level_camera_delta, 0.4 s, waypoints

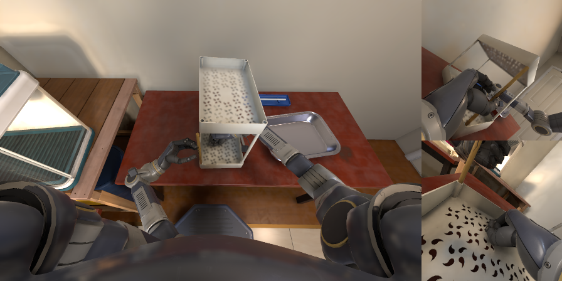R 7 670 383, -36 93 1, -93 -36 11, 0, tips 34 69 97, 21 43 63, 6 40 64, -10 37 59, -22 37 54. L -63 499 251, 99 -9 -8, -5 27 -96, 21, tips 15 -31 123, 21 -65 125, 4 -68 125, -13 -67 121, -27 -68 110. Base. Head 0 59. Camera 1272, 0 86 52, 100 0 0

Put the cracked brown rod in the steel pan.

R499515497501500499500t497492508i500499500m500500500r500500500l500500500 L515501501499499502495t500499500i500501500m500501500r500500500l500501500 B500500500 E501500
